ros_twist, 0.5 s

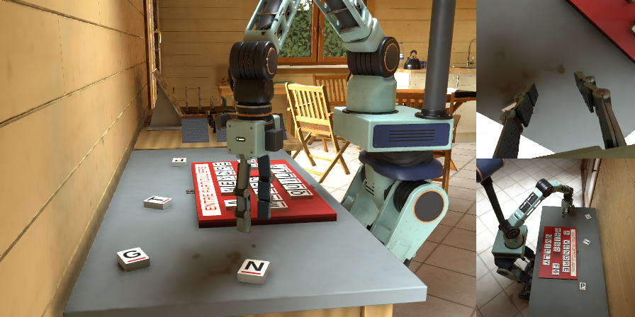R 420 420 56, -1 -1 -100, -61 -79 2, 66. Base. Camera 550 1231 359, -12 -97 -23, -99 12 0

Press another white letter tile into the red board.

twist: {linear: {x: 0.036, y: 0.193, z: -0.018}, angular: {x: 0.00, y: 0.00, z: 0.47}}
gripper: {position: 0.066}
cmd_vel: {linear: {x: 0.000, y: 0.000}, angular: {z: 0.000}}
